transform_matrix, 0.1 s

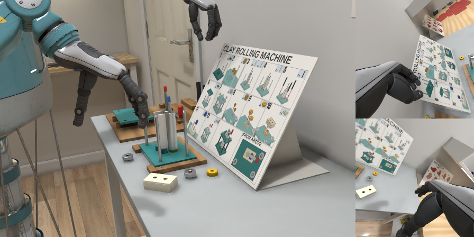R 439 -228 211, 0 0 -100, 100 0 0, 96, tips 15 -12 123, 21 106 124, 4 106 125. L 546 306 294, 2 -1 -100, -92 39 -2, 12, tips 15 -33 124, 23 -60 125, 6 -60 125. Base. Camera 679 -814 393, -20 94 -29, 98 18 -8
right matrix: 0.000 1.000 -0.001 0.439 1.000 0.000 0.000 -0.228 0.000 -0.001 -1.000 0.211; gripper: 0.096; thumb: 0.015 -0.012 0.123; index: 0.021 0.106 0.124; middle: 0.004 0.106 0.125
left matrix: -0.389 -0.921 0.019 0.546 -0.921 0.389 -0.013 0.306 0.004 -0.022 -1.000 0.294; gripper: 0.012; thumb: 0.015 -0.033 0.124; index: 0.023 -0.060 0.125; middle: 0.006 -0.060 0.125
base: 0.000 0.000 0.000

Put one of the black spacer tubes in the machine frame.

right matrix: 0.000 1.000 0.000 0.439 1.000 0.000 0.000 -0.228 0.000 0.000 -1.000 0.211
left matrix: -0.257 -0.966 0.004 0.548 -0.966 0.258 0.001 0.354 -0.002 -0.003 -1.000 0.305; thumb: 0.014 -0.034 0.124
